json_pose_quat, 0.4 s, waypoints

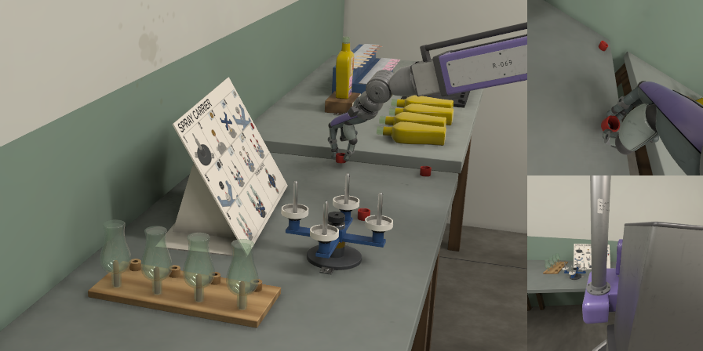R 633 -173 32, 0 0 -100, 87 -50 0, 20, tips 15 29 122, 24 63 123, 7 65 123, -8 28 68, -17 30 59. Base. Camera 207 1932 720, 27 -90 -33, -96 -30 2
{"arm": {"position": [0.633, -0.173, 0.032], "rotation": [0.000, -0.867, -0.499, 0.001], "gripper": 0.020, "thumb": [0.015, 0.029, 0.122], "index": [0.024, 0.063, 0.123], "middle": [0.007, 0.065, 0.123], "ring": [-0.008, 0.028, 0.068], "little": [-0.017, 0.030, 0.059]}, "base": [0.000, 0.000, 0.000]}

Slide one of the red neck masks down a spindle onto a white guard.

{"arm": {"position": [0.640, -0.106, 0.070], "rotation": [0.001, -0.865, -0.502, -0.003], "gripper": 0.006, "thumb": [0.018, 0.042, 0.118], "index": [0.023, 0.056, 0.121], "middle": [0.006, 0.060, 0.121], "ring": [-0.008, 0.028, 0.064], "little": [-0.017, 0.031, 0.057]}}
